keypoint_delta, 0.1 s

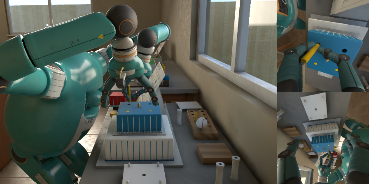R -28 202 667, 4 91 42, -100 0 10, 126, tips 0 -72 145, 12 71 147, -12 71 147. L -20 273 950, -22 97 4, 97 21 9, 4, tips 0 -4 137, 12 -28 146, -12 -23 147. Base. Camera 474, 0 26 97, 100 2 0

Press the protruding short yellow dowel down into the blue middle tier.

R500500500505500500496500501t500500500i500500500m500500500 L500507502491499495500501496t500500500i500500500m500499500
